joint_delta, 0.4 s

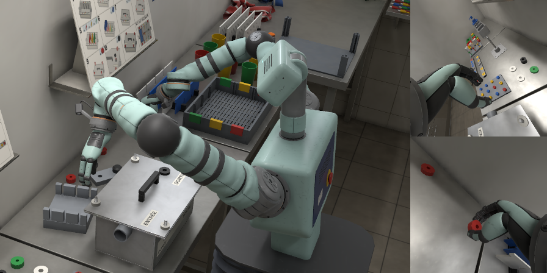R joints 103 74 -117 94 -124 38 -123, 599 -343 57, 0 0 -100, 100 -8 0, 21, tips 14 22 104, 20 55 105, 5 57 105. L joints 138 66 -120 102 -124 135 -84, 464 298 271, 0 0 -100, 19 -98 0, 38, tips 12 -14 105, 20 -65 105, 6 -65 105. Torso joints 228. Base. Camera -191 1501 1256, 25 -81 -53, -93 -36 11

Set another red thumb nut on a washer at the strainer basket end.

R646656484680513639412485t501520494i499492498m500490496 L455353605455519449484501t500501500i500500500m500500500 B500500500
